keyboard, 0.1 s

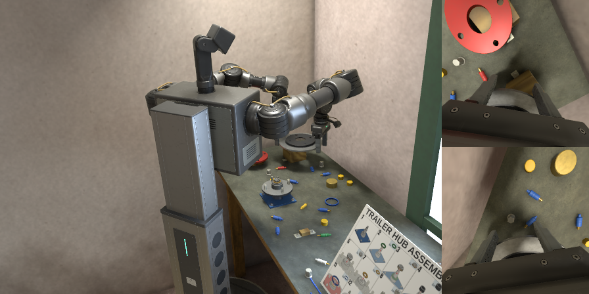R 397 859 1741, 2 100 -1, -55 0 -84, 70. L 220 859 1856, -2 100 2, 54 0 84, 70. Base. Camera 971, -4 43 90, 100 9 0

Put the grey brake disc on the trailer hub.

R> d1 r3 s6 x1 L> d1 r2 s6 e1 x1
